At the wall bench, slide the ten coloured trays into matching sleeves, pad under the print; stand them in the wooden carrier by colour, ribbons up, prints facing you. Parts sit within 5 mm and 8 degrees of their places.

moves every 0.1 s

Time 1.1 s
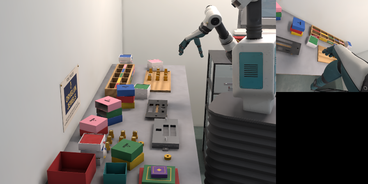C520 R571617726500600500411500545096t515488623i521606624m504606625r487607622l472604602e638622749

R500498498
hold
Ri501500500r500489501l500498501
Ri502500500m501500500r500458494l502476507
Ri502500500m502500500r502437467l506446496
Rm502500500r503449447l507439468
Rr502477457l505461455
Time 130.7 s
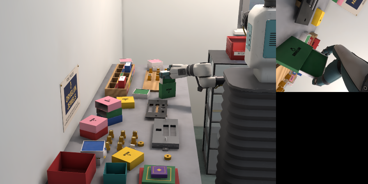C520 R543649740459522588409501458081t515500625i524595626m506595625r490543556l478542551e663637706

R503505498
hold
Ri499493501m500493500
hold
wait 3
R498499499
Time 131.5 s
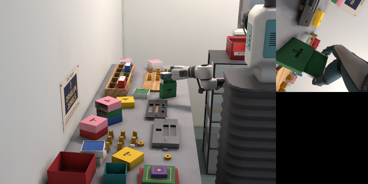C520 R544650740458522588410500457080t515500625i523595626m506595625r490543556l478542551e664636707

R497499499
hold
hold
hold
R499505498
R499511498
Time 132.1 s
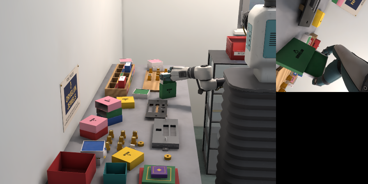C520 R544652740458522588410500457080t515500625i523595626m506595625r490543556l478542551e664636706

R499514499
R500512500t500509501i500495501m500495500
R500508500t500503500i500498500m500498500
Rt500499500i500501500m500501500
Rt500497500i500503500m500503500
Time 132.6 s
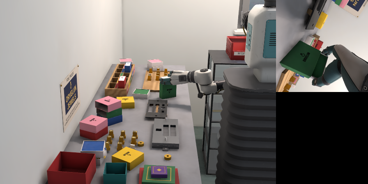C520 R544657740458522588410500457084t515498625i523596626m506596625r490543556l478542551e663636706

Rt500496500i500502501m500505500
Rt500491498i500508499m500511500r500498503l501498502
Rm500509500r500497504l500499503
Rm500505500r500498506l501498506
Ri500502499l500499503
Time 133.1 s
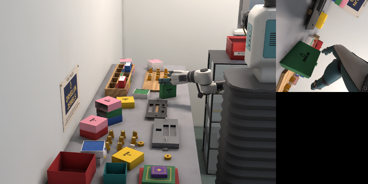C520 R544657740458522588410500457096t515489623i523605625m507607625r490540561l479540555e663636706

Rl501498503
Rr500500502l500499503
Rr500500502
Rr500500502
Rr500500502l500500501
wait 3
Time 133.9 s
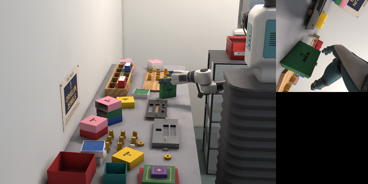C520 R544657740458522588410500457096t515488623i523605624m507607625r490540566l478539559e663636706

hold
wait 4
R499492499
R499485499500501500500t500510502i500492501m500494500
R499479502497504502500t500518502i500484501m500488500
R499477506492508504500i500485501m500488500
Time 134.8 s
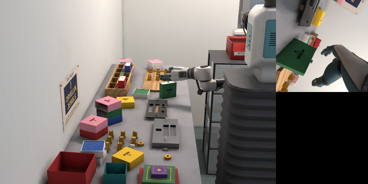C520 R544651741461524589408497460080t515501625i523593625m507598625r490540566l478539559e663636706

R498479512487512507500t500512500i500488500m500488500
R497483517482517509500t500504500i500495500m500488500
R497486519479520511500t500504500i500495500m500495500
R497490518478520511500m500495500
R498492515478520511500t500504500i500499500m499500500
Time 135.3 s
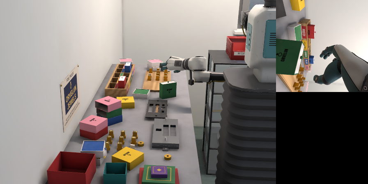C520 R544645750481550585404472495061t515509625i523584625m506586625r490540566l478539559e655638708

R499494513477520510500t500508500i500497500m500497500r500500498l501501499
R499496510476521510500t500501500i500498500m500499500r500500501l501500500
R499498507477521510500t500506500i500496500m500495500r500500499l501500499
R498500503477520510500t500496500i500501500m500499500r500500501l500500501
R498501501476520509500
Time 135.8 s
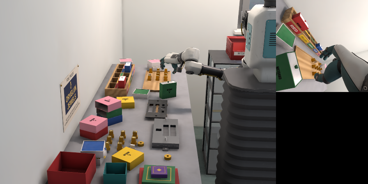C520 R544646753496580560417464543054t515513625i523582625m506583625r490540565l479539559e643640709

R498501498476520508500
R497501494476520507500
R497501490476520506500
R497501487476519505500
R497502485477518504500
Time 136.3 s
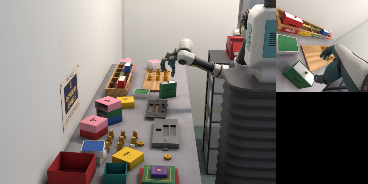C520 R543648748500598521443483581058t515510625i523583625m506583625r490540566l479539560e630640710

R497503485479516502500
R498505487484512501500
R499506490489509500500
hold
hold
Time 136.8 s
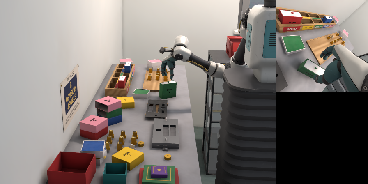C520 R542651743500600500458501591058t515510625i523583625m506583625r490540566l479539560e623639710

hold
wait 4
R502506498t500502500i500499500m500499500
R503514497t501507500i500496500m500496500r500500499l500500499
R503519497t500502500i500499500m500499500r500500501l501500500
R502519498500500501500t500508499i500496500m500496499r500500499l500500499
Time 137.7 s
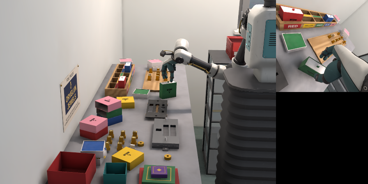C520 R543656742501600500457500590052t515514625i523581625m506581625r490540566l479539559e626640708

R501517499t500499500i501500500m500499500r500500501l500500501
R500514499
R500507499i500501500
R500502498
hold
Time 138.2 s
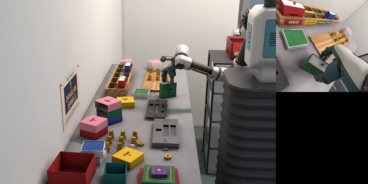C520 R543662742500600500457500590052t515514625i524580625m506580625r490540566l478539560e628641707

Rt500506500i500494500m500494500
Rt500512500i500488500m500488500
Rt500508500i500491500m500492500
Rt500505499i500498500m500498500r500500499l501500499
Rt500510498i500497499m500497499r500500497l501500497
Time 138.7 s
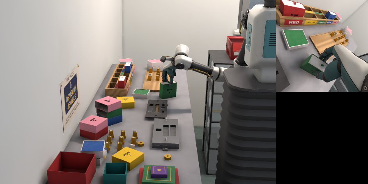C520 R543662742500600500457500590035t515522625i524571626m506571625r490540566l479539560e628641706

Rt501515497i499494499m500493498
Rt501513497i499493498r500500497l501500497
Rt501513497i499492498m500492497r500500497l501500497
Rm500492498r500500497
Rr500500497l500500498
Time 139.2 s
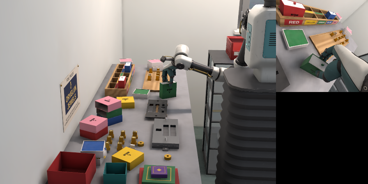C520 R543663742500600500457500590031t515524624i524570625m506571625r490540561l479539555e628641706

Rr500500497l500500498
hold
R500494499t501514497r500501497l500501498
R500486499
R493477498501497500500
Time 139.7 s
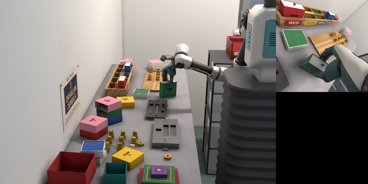C520 R543660742500600500457500590031t515524624i524570625m507570625r490541557l479540552e628641707

R483471495502492501500r500501499l500501499
R469468491502486501500
R457468488503481502500
R449469487504478502500r499501499l500501499
R446471486504476503500
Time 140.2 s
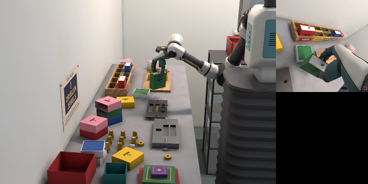C520 R526646738497600504435495576031t515524624i524570625m507570625r490542556l478541551e611639704

R445472485504475503500
R445473485504474503500
R444474485505474503500
R444475486504475504500
R446477486504475504500
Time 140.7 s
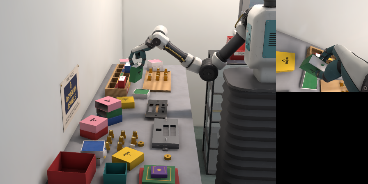C520 R496633731490599508409488539031t515524624i524570625m507570625r490542556l478542551e588629699

R451479487504477503500
R459482488503481503500
R470487491502486503500
R482492494501491502500
hold
